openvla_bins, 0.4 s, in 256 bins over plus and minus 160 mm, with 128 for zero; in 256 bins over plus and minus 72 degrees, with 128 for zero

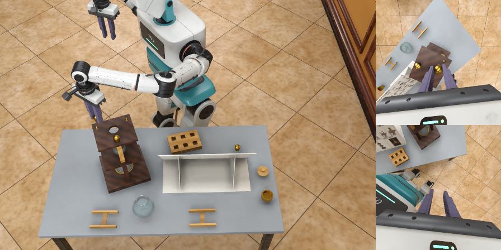R -363 -415 1796, 2 62 79, -94 -26 23, 32. L -375 -31 1593, 3 62 78, -81 -44 38, 27. Base. Camera 1655, -2 -62 -79

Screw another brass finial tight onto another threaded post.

128 128 128 128 128 128 64 114 140 162 127 122 120 0 128 128 128
